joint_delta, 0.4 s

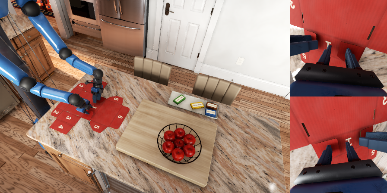R joints -8 31 56 22 -84 7, 610 -55 32, 0 37 -93, 0 93 37, 45. L joints -9 31 56 22 -84 7, 610 53 32, 0 -37 -93, 0 93 -37, 46. Torso joints 830. Base. Camera 1285 -668 1123, -23 63 -75, 92 38 4

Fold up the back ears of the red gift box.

R495494545468464519501 L495497539469461521501 B500500500
